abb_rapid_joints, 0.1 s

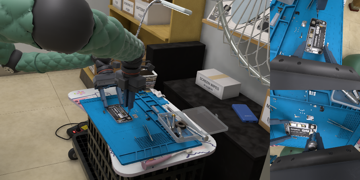R joints 89 23 -112 93 88 -68 30, 777 0 75, 0 0 -100, 65 -76 0, 10. L joints 19 28 -28 106 60 -74 143, 729 104 24, 22 -64 -74, -94 -33 1, 57. Torso joints 443. Base. Camera 644 -1005 618, 14 89 -43, 99 -12 6
T_ROB_R: MoveAbsJ [89.0,23.2,-111.8,93.0,87.6,-67.5,30.2], vmax, fine, tool0;
T_ROB_R: g_MoveTo 9.5;
T_ROB_L: MoveAbsJ [19.4,28.5,-27.6,106.3,60.4,-73.6,143.4], vmax, fine, tool0;
T_ROB_L: g_MoveTo 56.6;
Set_torso [442.5];
Set_base [0.0,0.0,0.0];

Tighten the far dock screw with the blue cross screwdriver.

T_ROB_R: MoveAbsJ [89.8,23.2,-112.5,93.5,87.6,-66.8,4.1], vmax, fine, tool0;
T_ROB_R: g_MoveTo 0.3;
T_ROB_L: MoveAbsJ [19.6,28.5,-27.7,106.4,60.2,-73.8,143.7], vmax, fine, tool0;
T_ROB_L: g_MoveTo 56.7;
Set_torso [437.2];
